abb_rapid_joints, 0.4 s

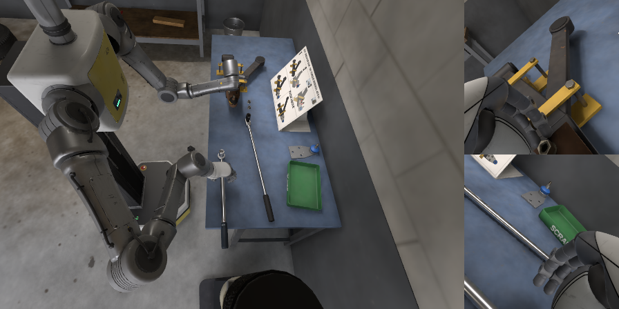R joints 43 69 -87 134 8 -63 90, 486 -228 146, 0 0 -100, 99 17 0, 43, tips 14 21 134, 25 81 135, 7 80 136, -11 81 131. L joints 21 3 2 88 -34 -100 73, 594 380 100, -1 0 -100, -20 -98 0, 24, tips 15 -31 134, 25 -72 135, 6 -69 134, -11 -43 71. Torso joints 873. Base. Camera 442 -614 1025, 10 49 -87, 99 -8 7
T_ROB_R: MoveAbsJ [43.0,69.4,-86.6,134.2,7.6,-62.7,89.7], vmax, fine, tool0;
T_ROB_R: g_MoveTo 43.1;
T_ROB_R: Set_thumb [13.7,21.0,134.1];
T_ROB_R: Set_index [25.1,80.5,135.0];
T_ROB_R: Set_middle [6.5,80.1,135.5];
T_ROB_R: Set_ring [-11.3,81.1,130.9];
T_ROB_L: MoveAbsJ [21.2,2.7,2.2,87.9,-34.4,-100.4,73.0], vmax, fine, tool0;
T_ROB_L: g_MoveTo 23.9;
T_ROB_L: Set_thumb [15.2,-30.5,134.3];
T_ROB_L: Set_index [25.4,-71.9,135.0];
T_ROB_L: Set_middle [6.4,-69.3,134.4];
T_ROB_L: Set_ring [-10.7,-43.5,71.2];
Set_torso [873.1];
Set_base [0.0,0.0,0.0];

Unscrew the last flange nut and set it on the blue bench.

T_ROB_R: MoveAbsJ [43.0,69.5,-86.5,134.0,7.8,-62.4,89.6], vmax, fine, tool0;
T_ROB_R: g_MoveTo 43.2;
T_ROB_R: Set_thumb [13.5,20.1,134.5];
T_ROB_R: Set_middle [6.6,80.0,135.5];
T_ROB_R: Set_ring [-11.3,81.0,131.0];
T_ROB_L: MoveAbsJ [9.8,20.6,-7.5,105.3,0.0,-81.9,38.0], vmax, fine, tool0;
T_ROB_L: g_MoveTo 13.7;
T_ROB_L: Set_thumb [14.9,-30.3,134.0];
T_ROB_L: Set_index [25.8,-69.6,135.1];
T_ROB_L: Set_middle [6.5,-71.1,135.2];
T_ROB_L: Set_ring [-10.7,-43.4,70.8];
Set_base [0.0,0.1,0.0];
